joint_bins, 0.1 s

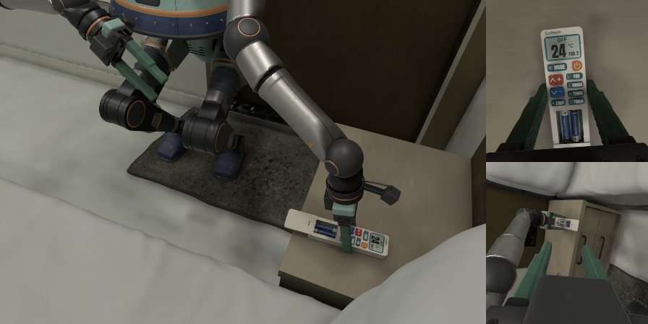R joints 69 15 -82 101 -116 37 -93, 408 182 272, 16 84 -51, 8 -53 -84, 42. L joints 65 15 105 46 93 56 31, 411 620 15, -4 25 -97, 100 6 -3, 51. Torso joints 62. Camera 919 572 691, -65 -26 -71, -38 92 2

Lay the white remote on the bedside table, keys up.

128 128 128 128 128 128 128 135 128 128 128 128 128 128 128 133 128
